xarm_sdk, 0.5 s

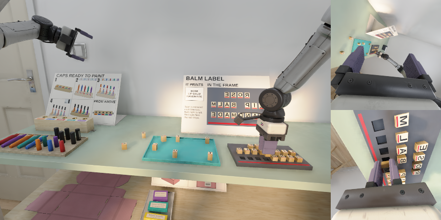R 229 -424 855, 0 0 -100, 95 30 0, 19. L 224 327 1194, 62 -66 -42, 27 -33 91, 94. Base. Camera -434 -331 1151, 89 38 -27, 39 -92 0
right.set_servo_cartesian([228.6, -424.0, 854.8, 179.8, -0.1, 107.3])
right.set_gripper_position(170)
left.set_servo_cartesian([223.6, 327.4, 1194.2, 115.0, -1.3, 42.5])
left.set_gripper_position(850)
base.move(0.0, 0.0, 0.0)

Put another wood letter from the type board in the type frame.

right.set_servo_cartesian([228.3, -424.3, 834.0, 179.8, -0.2, 107.3])
right.set_gripper_position(89)
base.move(-0.2, 0.1, 0.0)
